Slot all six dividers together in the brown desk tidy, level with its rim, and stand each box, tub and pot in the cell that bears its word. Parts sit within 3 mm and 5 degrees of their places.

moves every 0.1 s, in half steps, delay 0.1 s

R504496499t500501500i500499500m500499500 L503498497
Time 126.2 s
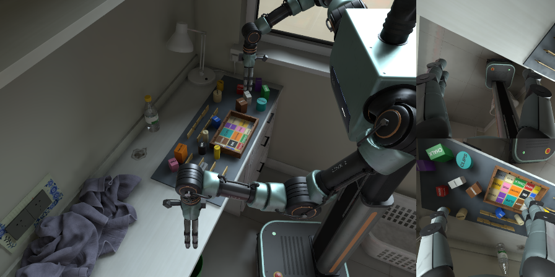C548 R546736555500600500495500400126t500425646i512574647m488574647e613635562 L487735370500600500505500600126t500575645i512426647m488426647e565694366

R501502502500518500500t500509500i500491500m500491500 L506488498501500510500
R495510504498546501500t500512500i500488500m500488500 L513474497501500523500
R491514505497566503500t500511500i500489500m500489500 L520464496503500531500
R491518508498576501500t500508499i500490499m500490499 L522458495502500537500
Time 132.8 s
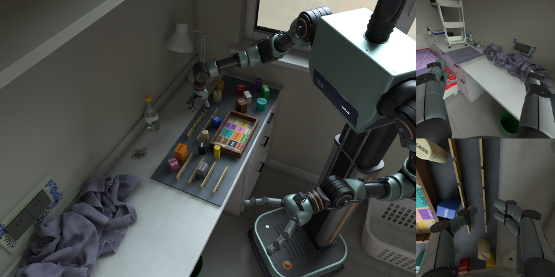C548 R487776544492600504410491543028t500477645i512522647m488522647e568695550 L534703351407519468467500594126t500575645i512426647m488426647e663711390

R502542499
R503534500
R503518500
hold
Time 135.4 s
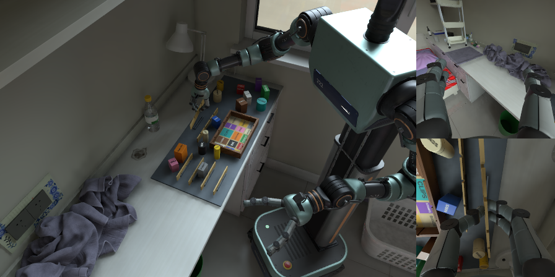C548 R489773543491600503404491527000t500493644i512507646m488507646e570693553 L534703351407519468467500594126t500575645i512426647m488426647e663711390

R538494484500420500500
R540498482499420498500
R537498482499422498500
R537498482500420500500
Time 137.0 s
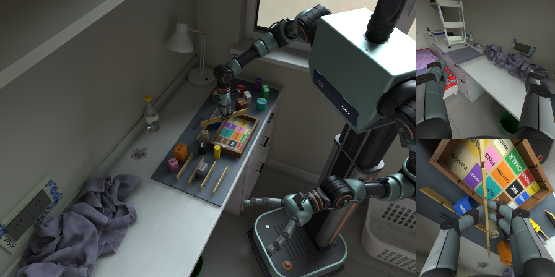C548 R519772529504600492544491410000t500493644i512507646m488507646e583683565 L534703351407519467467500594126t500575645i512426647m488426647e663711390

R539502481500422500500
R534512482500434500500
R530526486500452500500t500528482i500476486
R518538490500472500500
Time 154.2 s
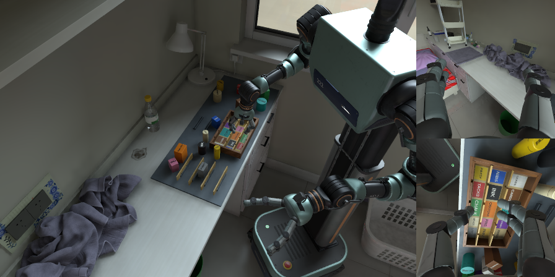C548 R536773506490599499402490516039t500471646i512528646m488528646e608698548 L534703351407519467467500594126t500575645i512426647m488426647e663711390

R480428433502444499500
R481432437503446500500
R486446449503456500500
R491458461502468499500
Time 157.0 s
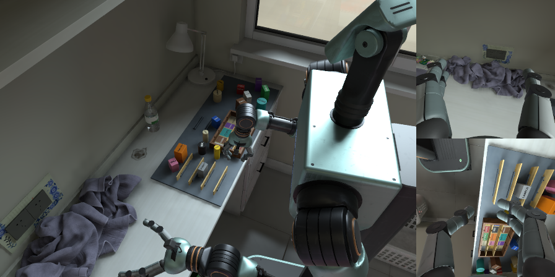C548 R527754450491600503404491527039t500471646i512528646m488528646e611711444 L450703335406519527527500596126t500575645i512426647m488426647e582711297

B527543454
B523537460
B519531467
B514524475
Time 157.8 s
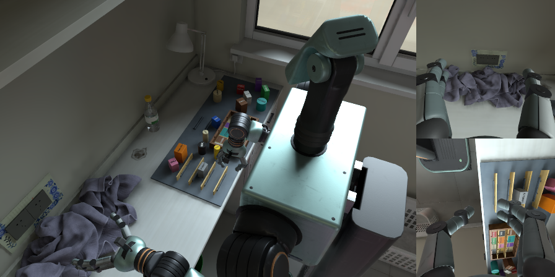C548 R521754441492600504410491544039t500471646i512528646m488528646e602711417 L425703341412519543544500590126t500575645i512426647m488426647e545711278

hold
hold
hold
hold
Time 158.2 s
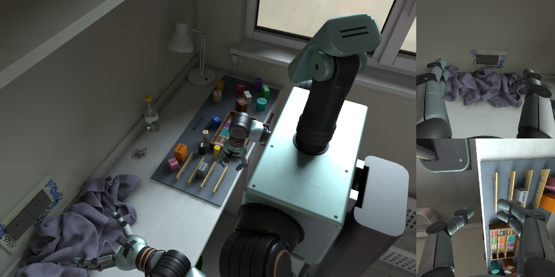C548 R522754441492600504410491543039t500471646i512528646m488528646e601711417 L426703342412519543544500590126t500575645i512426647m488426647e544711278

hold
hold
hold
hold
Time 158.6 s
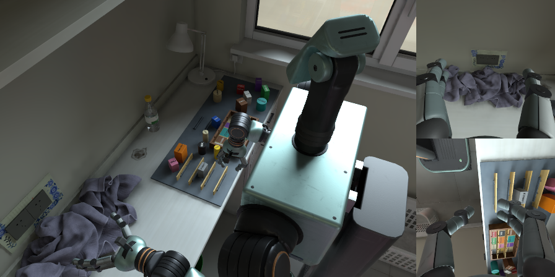C548 R522754441492600504410491543039t500471646i512528646m488528646e601711417 L426703342412519543544500590126t500575645i512426647m488426647e544711278

R502506499e500508500 L502506499e500508500
R502520499e500522500 L502520499e500522500
R502536499e500536500 L502536499e500536500
R500548500e500544497 L500548500e503542500
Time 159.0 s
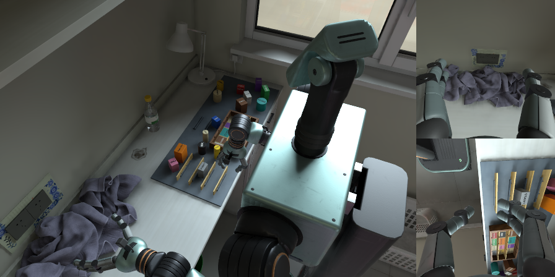C548 R522757441492600504410491543039t500471646i512528646m488528646e601713417 L426706342412519543544500590126t500575645i512426647m488426647e544713278

R500554500e500544494 L500554500e503542500
R502546499e499542496 L502546499e503540500
R502540499e500542500 L502540499e500542500
R502536499e500542500 L502536499e498542501
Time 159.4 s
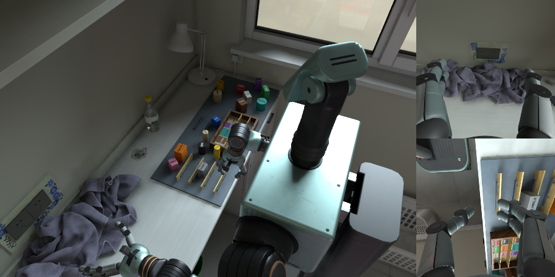C548 R522768441492600504410491543039t500471646i512528646m488528646e601722416 L426717342412519543544500590126t500575645i512426647m488426647e545721278

R502536499e500542503 L502534499e497544500
R502524499e500536506 L502522499e496538498
hold
L500500500
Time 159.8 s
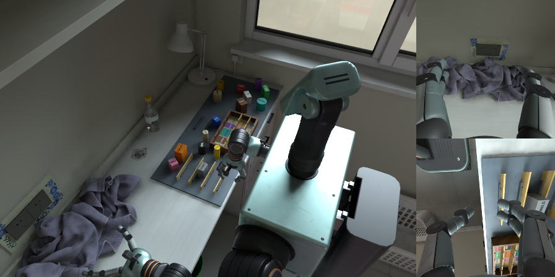C548 R522775441492600504410491543039t500471646i512528646m488528646e601730417 L426723342412519543544500590126t500575645i512426647m488426647e545730278

R500498500
hold
hold
R505520509
R510542518
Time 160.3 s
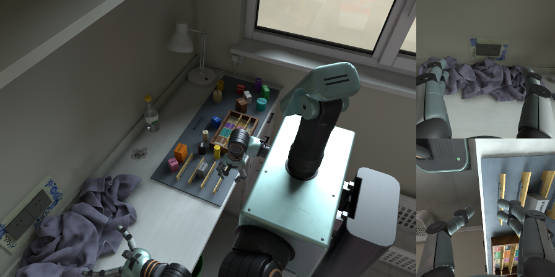C548 R522774441492600504410491543039t500471646i512528646m488528646e601731417 L426723342412519543544500590126t500575645i512426647m488426647e544731278

R511550517
R506546508
R503526500
R502508499
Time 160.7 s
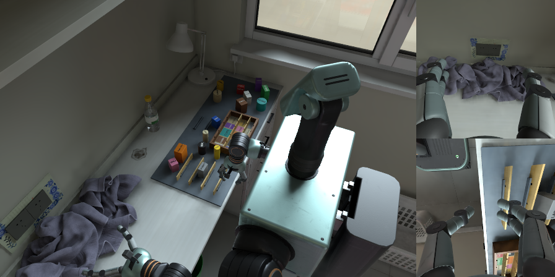C548 R523784444492600504410491543039t500471646i512528646m488528646e604730418 L426723342412519543544500590126t500575645i512426647m488426647e544731278

hold
hold
hold
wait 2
R500500500
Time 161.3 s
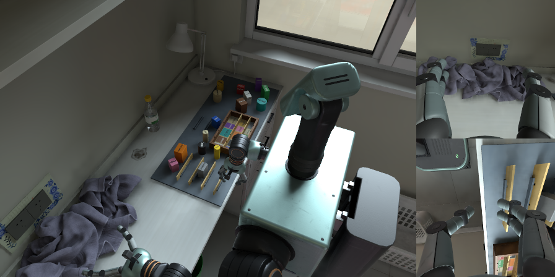C548 R523785444492600504410491543039t500471646i512528646m488528646e604730418 L426723342412519543544500590126t500575645i512426647m488426647e544731278

hold
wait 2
R481498505t500505500i500496500m500495500
R462498514
R452500517t500505500i500496500
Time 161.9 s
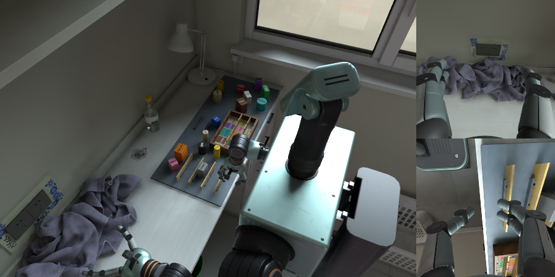C548 R522785445492600504410491543038t500472646i512527646m488527646e602730418 L426723342412519543544500590126t500575645i512426647m488426647e544731278

R452502517t500505500i500496500m500495500
R463514512t500505500i500496500m500495500
R476524509t500505500i500496500
R490532503t500505500i500496500m500495500
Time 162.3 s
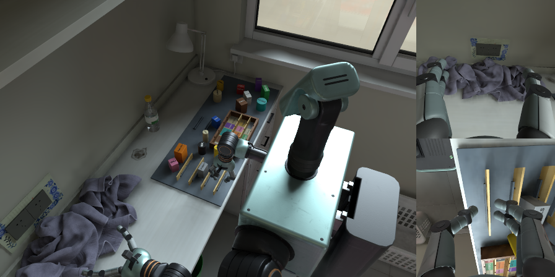C548 R512786448492600504410491543026t500479645i512522646m488521646e591734418 L426723342412519543544500590126t500575645i512426647m488426647e544731278

R497532500t500505500i500496500m500495500
R503522497t500505500i500496500m500495500
Rt500505500i500496500m500495500
Rt500505500i500496500m500495500
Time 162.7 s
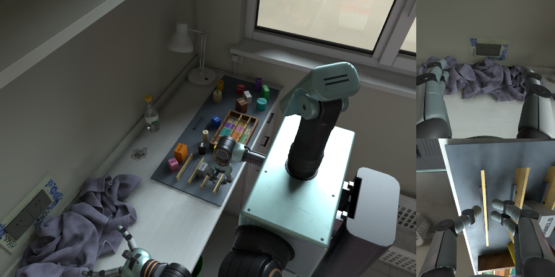C548 R511793449492600504410491543015t500485645i512518646m488515646e589735416 L426723342412519543544500590126t500575645i512426647m488426647e544731278

Rt500505500i500496500m500495500
Rt500505500i500496500m500495500
Rt500505500i500496500m500495500
Rt500501500i500496500m500498500
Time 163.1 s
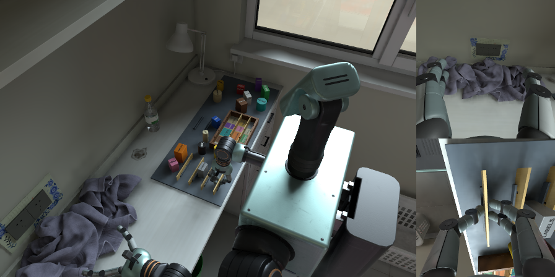C548 R511793449492600504410491543004t500490646i512513646m488510647e589735416 L426723342412519543544500590126t500575645i512426647m488426647e544731278

R500496500t500499499i500496500m500500499
R500482500t500499499i500496500m500500499
R500462500i500495500
R502438499i500498500
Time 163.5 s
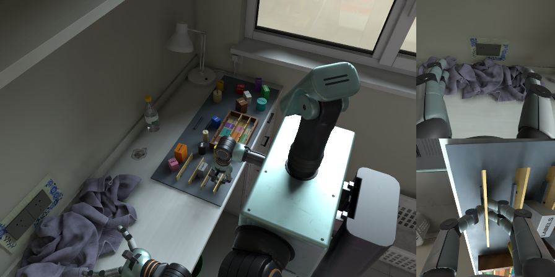C548 R511791449492600504410491543003t500490646i512509647m488510647e589735416 L426723342412519543544500590126t500575645i512426647m488426647e544731278

R503420503500496500500t500512494i500492496m500491496
R508420522500474500500t500524487i500485492m500482492
R513430544500452500500t500531480i500478487m500475487
R518452566499434498500t500529481
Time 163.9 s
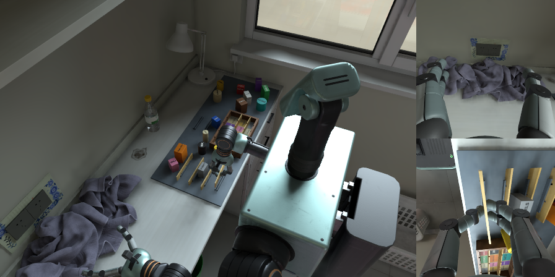C548 R512777451491600504407490536000t500492644i512507646m488508646e591733424 L426723342412519543544500590126t500575645i512426647m488426647e544731278

R521470581499426498500i500477487
R526484590500420500500
R526490590500420500500
R524494587500422500500
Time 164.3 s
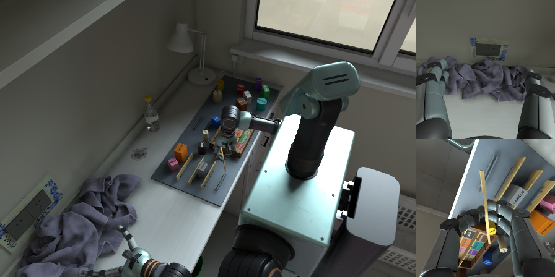C548 R516769467491600499402491485000t500493644i512507646m488508646e598718451 L426723342412519543544500590126t500575645i512426647m488426647e544731278

R522492589500420500500
R524494587500420500500
R525494589500420500500
R522494576501432502500
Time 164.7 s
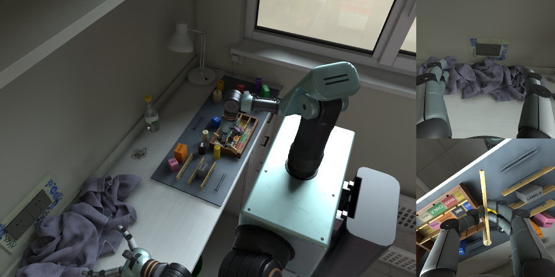C548 R521769486494600494426491434000t500493644i512507646m488508646e600705464 L426723342412519543544500590126t500575645i512426647m488426647e544731278

R518494558501446502500
R510496531502468499500
R505498509502486499500
hold
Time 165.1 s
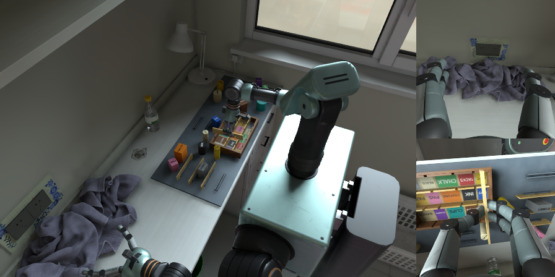C548 R524768499496600492456491410000t500493644i512507646m488508646e597702468 L426723342412519543544500590126t500575645i512426647m488426647e544731278

hold
R500496497
hold
B500497500
B501489499
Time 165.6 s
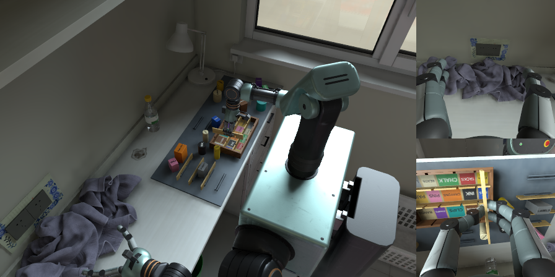C548 R524768499497600492458491410000t500493644i512507646m488508646e597702468 L426723342412519543544500590126t500575645i512426647m488426647e544731278

B502484498
B502487498
hold
hold
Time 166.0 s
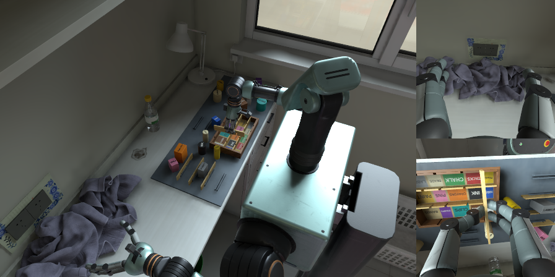C548 R527768504497600492457491410000t500493644i512507646m488508646e599702472 L428723347412519543544500590126t500575645i512426647m488426647e546731283

hold
hold
hold
Rt500527483m500476487
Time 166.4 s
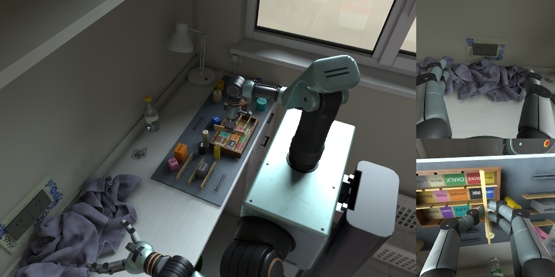C548 R526767503497600492457492410000t500493644i512507646m488508646e599702472 L427723346412519544544500590126t500575645i512426647m488426647e546731282

hold
hold
hold
R500498494
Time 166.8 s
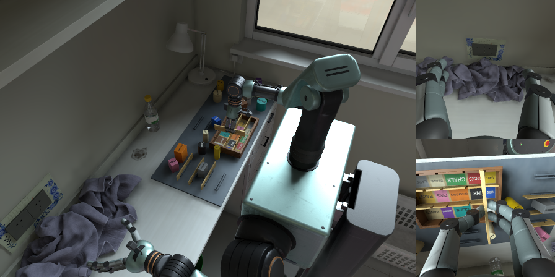C548 R527768504497600492457491410000t500493644i512507646m488508646e599702472 L428723348412519543544500590126t500575645i512426647m488426647e546731283

R498514491
R495532491500502500500
R496540493
R499538496
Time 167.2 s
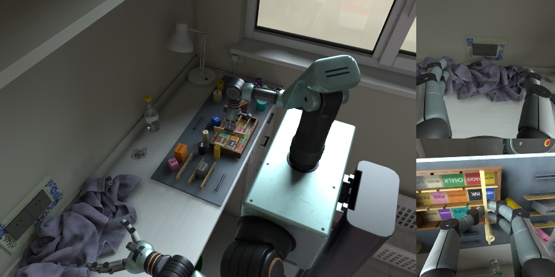C548 R526772503497600492457491410000t500493644i512507646m488508646e598705470 L427723347412519543544500590126t500575645i512426647m488426647e546731283

R500536497
R500530497
R502518499
hold
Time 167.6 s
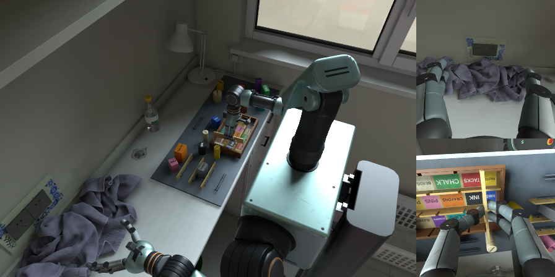C548 R526780502497600492456491410000t500493644i512507646m488508646e595711467 L427723347412519543544500590126t500575645i512426647m488426647e546731283

hold
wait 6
R502496496
hold
hold
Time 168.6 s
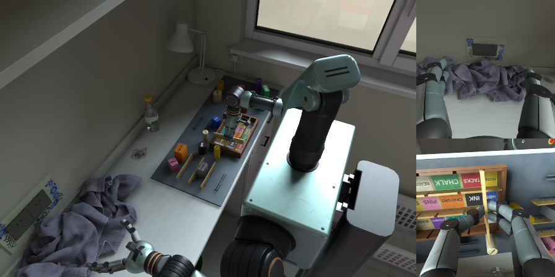C548 R526781502497600492456491410000t500493644i512507646m488508646e595711466 L427723347412519543544500590126t500575645i512426647m488426647e546731283

hold
R502500499498504504500i500476486
R502504499498506507500
R502502499498506507500
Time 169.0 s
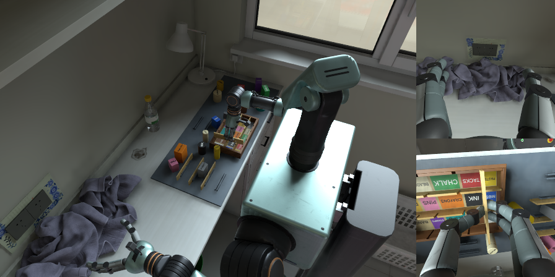C548 R526781502495599491455490411000t500493644i512507646m488508646e596711466 L427723347412519543544500590126t500575645i512426647m488426647e546731283

hold
hold
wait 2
R503502497
R503506497500498500500
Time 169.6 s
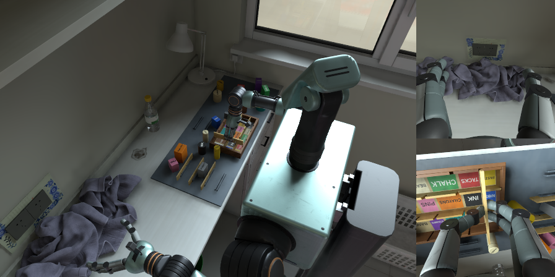C548 R526781502492599491454488412000t500493644i512507646m488508646e597710467 L427723347412519543544500590126t500575645i512426647m488426647e546731283

R502508496
R500508497
R499510498499500496500
R497512500498500491500
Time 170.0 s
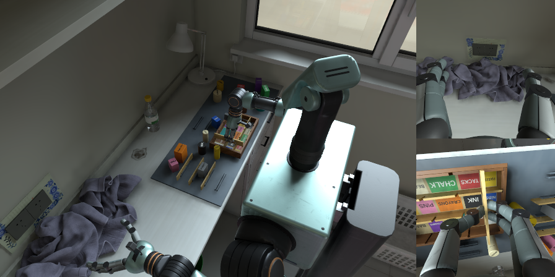C548 R526783502493599491454488412000t500493644i512507646m488508646e597711466 L427723347412519543544500590126t500575645i512426647m488426647e546731283

R497508500
hold
hold
hold
